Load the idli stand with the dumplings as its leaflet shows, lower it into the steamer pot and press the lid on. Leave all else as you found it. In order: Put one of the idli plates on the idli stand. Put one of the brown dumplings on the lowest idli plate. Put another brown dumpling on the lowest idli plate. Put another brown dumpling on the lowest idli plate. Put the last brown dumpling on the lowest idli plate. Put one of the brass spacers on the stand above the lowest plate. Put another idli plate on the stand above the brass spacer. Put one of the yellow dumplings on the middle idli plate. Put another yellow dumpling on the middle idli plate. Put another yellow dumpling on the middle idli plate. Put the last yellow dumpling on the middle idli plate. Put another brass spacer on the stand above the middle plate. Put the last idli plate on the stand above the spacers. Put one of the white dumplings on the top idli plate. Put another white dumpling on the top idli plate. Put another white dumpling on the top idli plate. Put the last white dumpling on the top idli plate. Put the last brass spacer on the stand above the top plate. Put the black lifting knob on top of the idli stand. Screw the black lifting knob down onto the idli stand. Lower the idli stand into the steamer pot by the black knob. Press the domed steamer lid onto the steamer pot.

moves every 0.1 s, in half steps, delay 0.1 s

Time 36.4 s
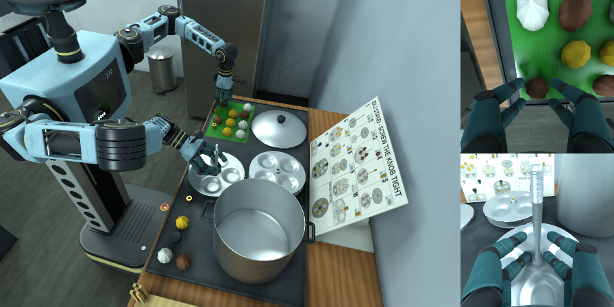C548 R496666390582547468464500407033t519475631i519524631m481518632r481482632e448598344 L503681495500600500472500404038t519527631i519473631m481473631r481527631e442613540

R445454518t500498500i500503500m500510499r500490499 L497508500
Rm500506499
Rr500498499 L498500499
hold
R498498499
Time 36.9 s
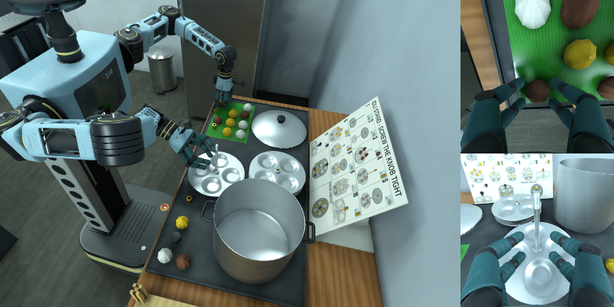C548 R489661392582547468464500407038t519473631i519527631m481527631r481472631e448595344 L503682496500600500472500404038t519527631i519473631m481473631r481527631e442613540

hold
hold
hold
R497498500
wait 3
Lt500494500i500506500m500506500r500494500
Lt500497500i500503500m500503500r500498500
Lt500495499i500508498m500508498r500492498
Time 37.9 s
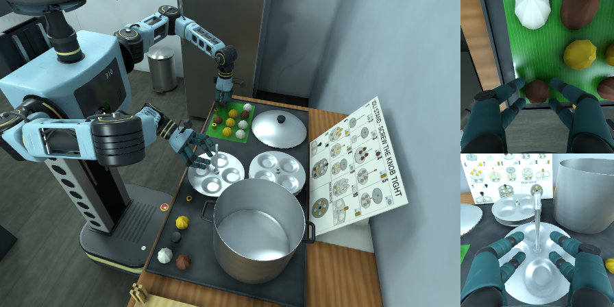C548 R489660392582547468464500407038t519473631i519527631m481527631r481473631e448595345 L503682496500600500472500404036t519526631i519474631m481474631r481526631e442613540

Lt500495500i500506500m500505500r500495500
Lt500495500m500505500r500495500
Lt500496501i500503501m500503501r500497501
Lt500501500i500499500m500504500r500501500
Lt500497498i500505498m500505498r500496498
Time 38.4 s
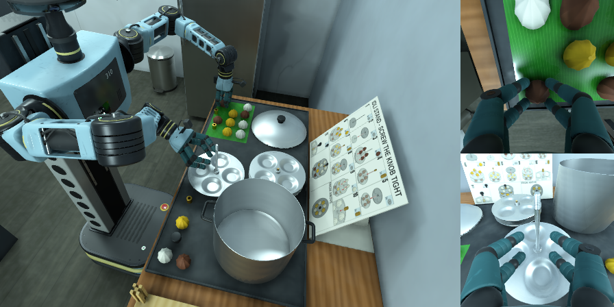C548 R489660392582547468464500407038t519473631i519527631m481527631r481473631e448595345 L503682496500600500472500404023t519520632i519481631m481481631r481520631e442613540

Lt500494498i500509497m500508497r500492497
Lt500496498i500506498m500504498r500494498
R493498496500502500500e499492504 L497494497
R473496485503512505500e496478507 L499472492t500497499
R449494464508524515500e489478491 L503450479m500504499
R426500430518530537500e468480430 L512438444r500496499
R415508397529528558500 L520440404
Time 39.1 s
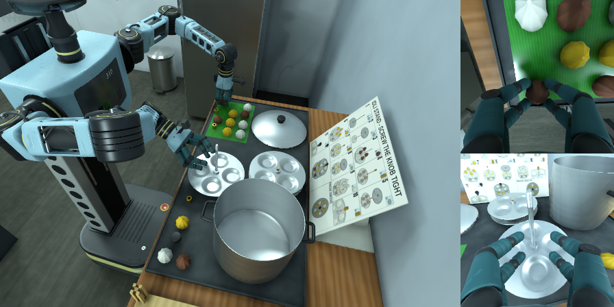C548 R484660389577552463456500410038t519473631i519527631m481527631r481472631e446592341 L503677494500600500472500404019t519518630i519483631m481482631r481518630e444613539

R413520371542520574500 L530452372e597500447
R422526358548512582500e342536295 L533466356e607496429
R439526351551506579500 L531476352
R458524347547502571500 L527478351
R486518342539500558500 L522480350i500505499m500505499r500495499
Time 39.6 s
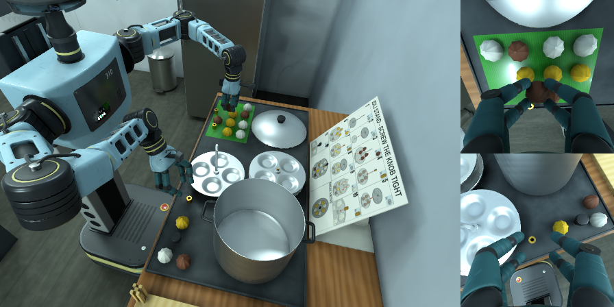C548 R469665364538589475447499415038t519473631i519527631m481527631r481472631e423595309 L509669469499600500472500404019t519518630i519483630m481483631r481518630e461613528

R508516339533500547500 L518484349t500497499i500506498m500506498r500494498
R532512339524498537500 L512486349
R543510347516498524500 L505488348i500506498
R543518375508498515500e507508501 L498490347
R533526407503498508500e517502504 L492492347
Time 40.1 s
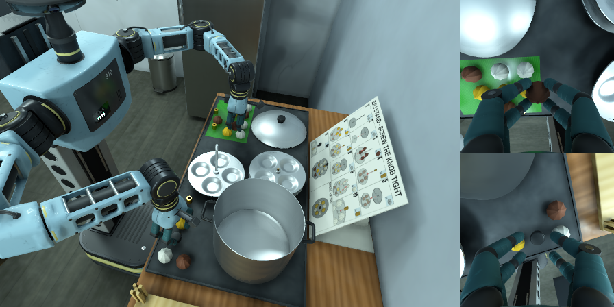C548 R471669330504600498448500415038t519473631i519527631m481527631r481472631e401604297 L514666436499600501472501404018t519518630i519484630m481484630r481517630e479613504

R519522448e517502504 L487492348
R507512477 L484494348
R501502496498500499500 L480498350
L480504355
L484522388
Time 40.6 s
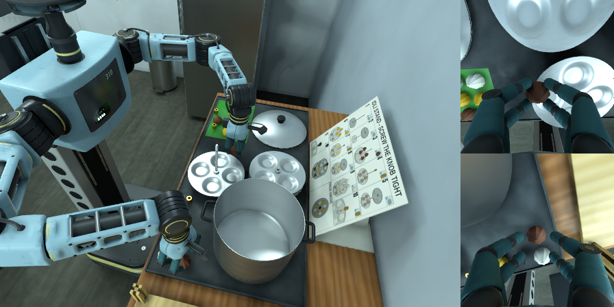C548 R475673318500600500448500414038t519473631i519527631m481527631r481472631e402605297 L512664403499600501472501404017t519517630i519484630m481484630r481517630e485612474

L489538424
L495544464
R499498504 L498538487
hold
Lt500498500i500503499m500503499r500496499
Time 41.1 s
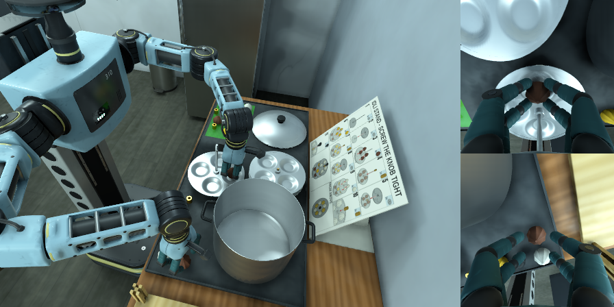C548 R475673318500600500448500414038t519473631i519527631m481527631r481472631e403605297 L510671386499600501472501404017t519517630i519484630m481484630r481517630e483615458

L500502503t500499500i500502499m500502499r500498499
L500500503498500499500
hold
Lr500497500
hold
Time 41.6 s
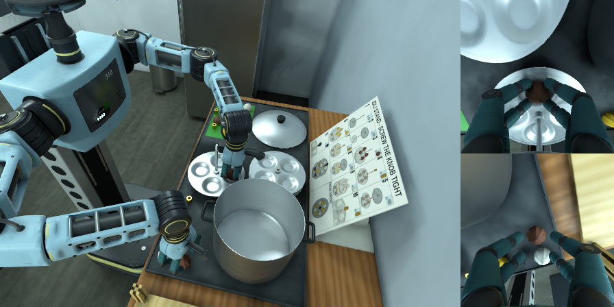C548 R475673318500600500448500414038t519473631i519527631m481527631r481472631e402605297 L510672386500600500472500404017t519518630i519484630m481484630r481517630e483615458

hold
R500498506 L498500506
hold
hold
hold
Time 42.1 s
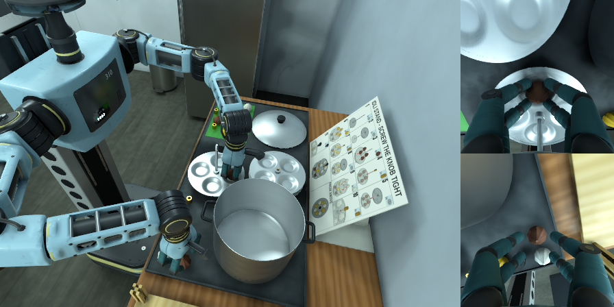C548 R475673318500600500448500414038t519473631i519527631m481527631r481472631e403605297 L510672387500600500472500404017t519518630i519484630m481484630r481517631e483615459

hold
R500516500 L497496503m500502500
R500534500 Lt500499500i500501500m500501500r500499500
R500544500 L500492503t500501500i500499500m500499500r500501500
R499542502 L500486503t500503500i500497500m500497500r500503500
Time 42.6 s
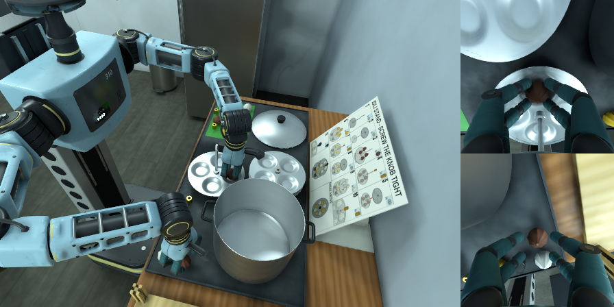C548 R476677318500600500448500414038t519473631i519527631m481527631r481472631e404606297 L510672387500600500472500404018t519518630i519483630m481483630r481518631e483615459

R499530502 L499462502t500505500i500495500m500495500r500505500
R499520502 L497442503t500509500i500491500m500491500r500509500
R499508502 L497448503t500506500
L497470503i500494501m500495501
hold
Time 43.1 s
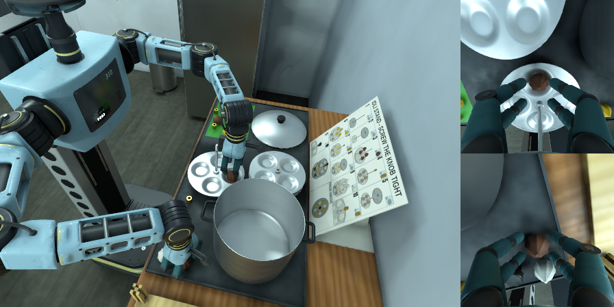C548 R476682318500600500448500414038t519473631i519527631m481527631r481472631e405607297 L510664387500600500472500404035t519526631i519475630m481475630r481526631e483612459

Lt500501501m500499501
Lm500499500
hold
Rt500512500i500488500m500488500r500512500
hold
Rt500506500i500495500m500495500r500506500
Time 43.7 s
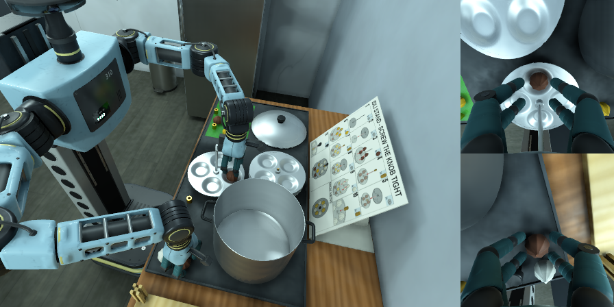C548 R476682318500600500448500414028t519478631i519523631m481523631r481477631e404607297 L510663387500600500472500404038t519527631i519473631m481473631r481527631e483611459

Rt500503498i500494498m500494498r500506498
Rt500504498i500492497m500491497r500508497
hold
Ri500494498m500493498
hold
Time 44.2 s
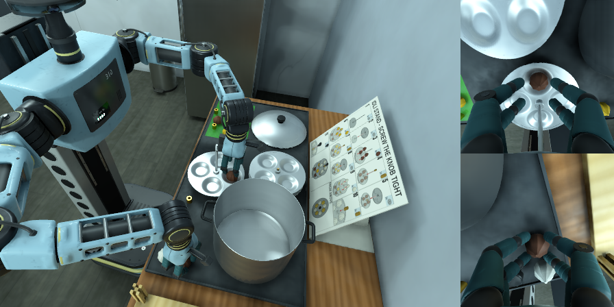C548 R476682318500600500448500414018t519482631i519517630m481518631r481482630e404607297 L510663387500600500472500404038t519527631i519473631m481473631r481527631e483611459

R496484507 L500498518
R492458512500502500500 L502496544
R480438538500508500500 L504496583
R460432576500518500500 L505502622
R447440613499526502500 L503508649
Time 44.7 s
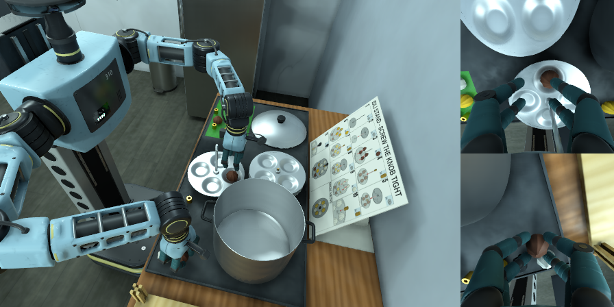C548 R473674323501600500445500417018t519483630i519517630m481517631r481483630e402605297 L511663398501600500472500404038t519527631i519473631m481473631r481527631e485611471

R443454636499532502500i500496499r500505499e516474509 L498512660e492502647
R460466646500536503500 L488512662
R488474651502542501500 L481512661
R526478647502544501500 L471514661
R564482636502544501500 L463514658
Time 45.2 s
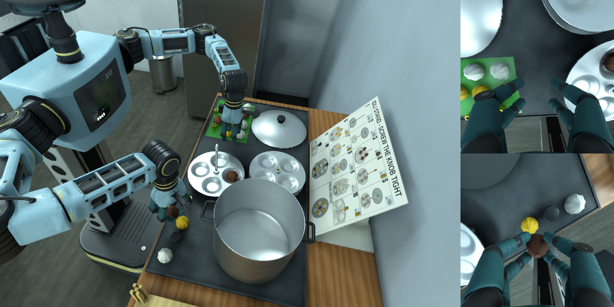C548 R467666353500600499424499435018t519483630i519517630m481517631r481483630e412599302 L508666432501600499472499404038t519527631i519473631m481473631r481527631e479612504

R597488620502540501500e631476593 L453514658
R620494602503538500500 L445514654
R615508582503532497500 L444520634
R590528558503524497500 L452530604
R556542536 L466530566
